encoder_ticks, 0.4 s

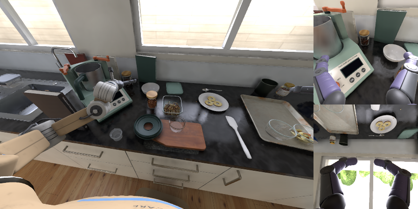R joints 122 71 -95 118 -70 -19 44, 507 -402 345, 82 0 -58, -1 100 0, 36, tips 0 -27 130, 0 26 130. L joints 39 40 -47 112 42 -76 117, 576 376 232, 88 33 -35, 36 -93 1, 126, tips 0 96 131, 0 -96 133. Torso joints 587. Base. Head 14 43. Camera 97 20 561, 71 18 -69, 25 -97 0
3441,2852,973,3393,1255,1836,2551,36,0,-27,130,0,26,130,2486,2508,1512,3321,2526,1181,3380,126,0,96,131,0,-96,133,587,0,0,2048,2211,2538

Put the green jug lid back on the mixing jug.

3441,2851,973,3392,1255,1836,2551,36,0,-27,130,0,26,131,2357,2399,1599,3381,2444,1191,3359,126,0,96,130,0,-96,132,586,0,0,2048,2209,2538
